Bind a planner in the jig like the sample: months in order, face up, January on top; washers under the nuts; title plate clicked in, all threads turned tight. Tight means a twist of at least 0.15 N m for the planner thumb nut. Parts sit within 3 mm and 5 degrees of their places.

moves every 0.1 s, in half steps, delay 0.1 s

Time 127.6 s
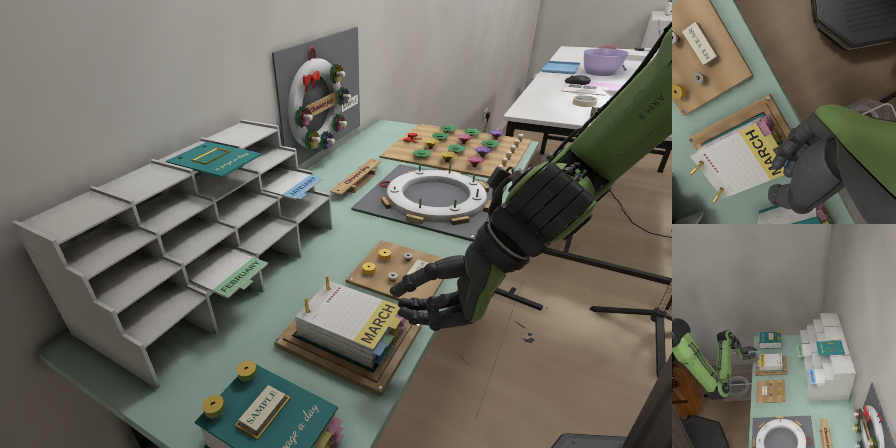C532 R512596359408534520534594496016t515531624i524562626m507562625r490540566e583580398

R376464487488558496500
R382492511494538499500
R389524538503520501500
R401548557507508503500
R413560560506502506500
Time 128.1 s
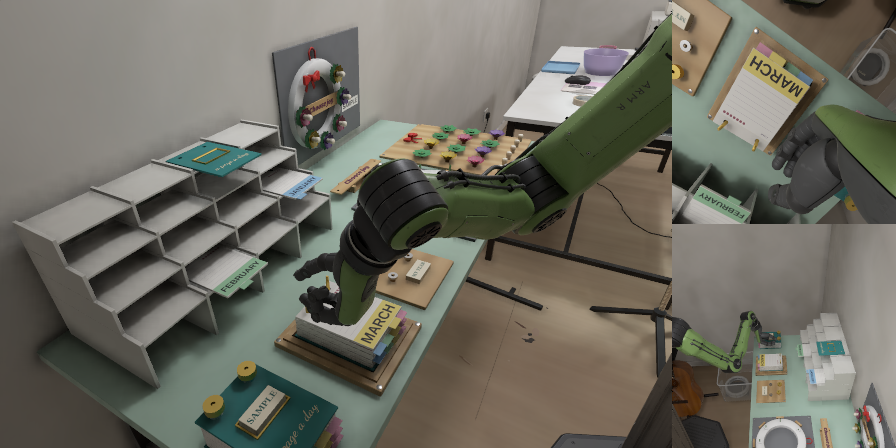C532 R480595364423537552531593479016t515531624i524562626m507562625r490540566e561572383

R429566552
R439558546
R441534542503498501500
R443512538503498501500
R452504532
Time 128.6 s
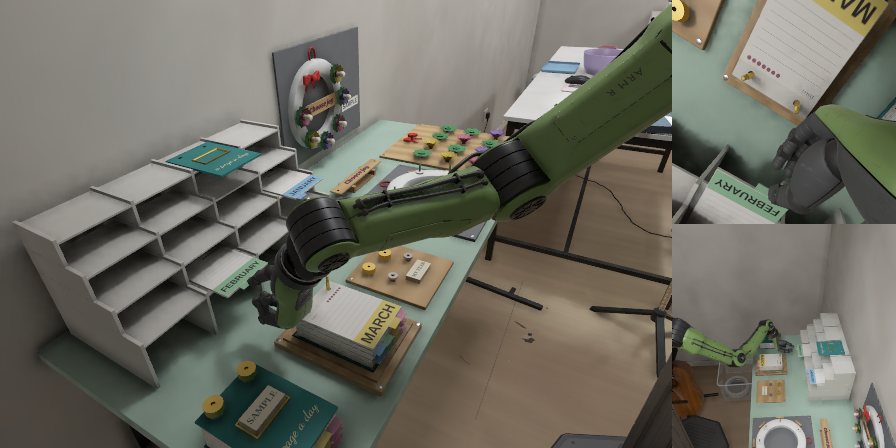C532 R461608378423534554529594482016t515531624i524562626m507562625r490540566e554565382

R465502523501500502500
R483500511
hold
hold
hold
